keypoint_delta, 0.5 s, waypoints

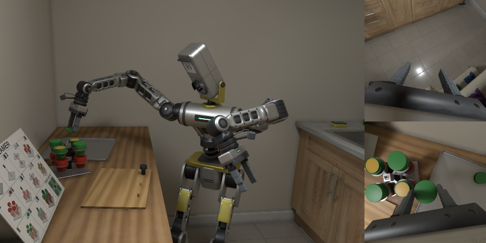R -531 430 1504, -27 94 -21, -62 -1 78, 57. L 230 428 927, 49 81 -32, -55 0 -83, 72. Base. Camera 607, 1 24 97, 100 -4 0

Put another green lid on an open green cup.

R558503447488499504504500505 L500500500 B500500500
